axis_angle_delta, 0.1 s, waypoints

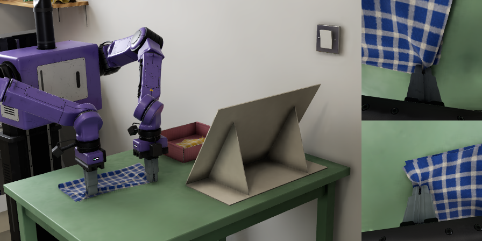R 500 -200 18, 0 0 -100, -97 26 0, 2. L 563 -18 14, 3 -2 -100, 31 95 -1, 4. Base. Camera 1769 -1172 685, -66 70 -28, 74 68 -3

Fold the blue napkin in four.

right position: 0.0 -0.2 -0.1; rotation: -0.46 0.24 0.86 0.5; gripper: 0.0
left position: 0.1 0.3 -0.3; rotation: 0.67 -0.64 -0.38 0.5; gripper: 0.8
base: 0.0 0.0 0.0
